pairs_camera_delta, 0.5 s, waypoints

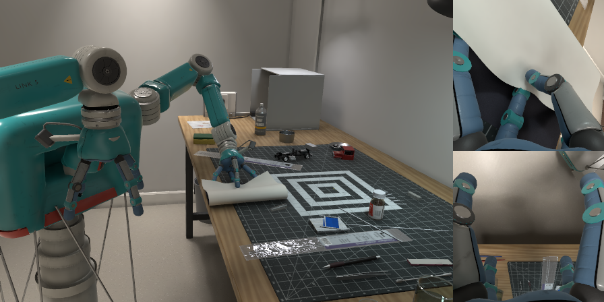R -202 78 636, -3 95 31, 55 -24 80, 126, tips 0 -73 123, 72 0 123, 0 72 123, -72 0 123. L 32 105 1145, 19 76 -62, 16 -65 -75, 0, tips 0 5 124, 76 0 122, 0 -5 127, -76 0 122. Camera 1228, 3 -95 -31

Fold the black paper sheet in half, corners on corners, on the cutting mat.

R: position x=+0 y=+0 z=+0 rotation rx=+0.0 ry=+0.0 rz=+0.0 | L: position x=-2 y=+2 z=-2 rotation rx=-0.1 ry=-0.7 rz=-0.2 thumb thumb_x=+0 thumb_y=-36 thumb_z=-35 index index_x=+1 index_y=+0 index_z=+0 middle middle_x=+0 middle_y=+53 middle_z=-62 ring ring_x=-1 ring_y=+0 ring_z=+0
